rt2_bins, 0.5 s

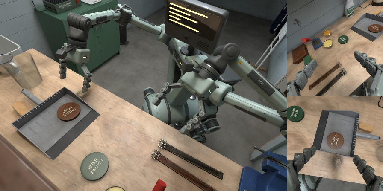R 642 141 123, 29 28 -91, 71 -71 1, 116. L 340 409 205, 69 33 -65, 34 -93 -12, 116. Camera 490 643 601, -19 -63 -75, -97 21 7

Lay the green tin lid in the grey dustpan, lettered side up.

0 78 78 139 135 121 129 0 208 134 85 111 158 118 0
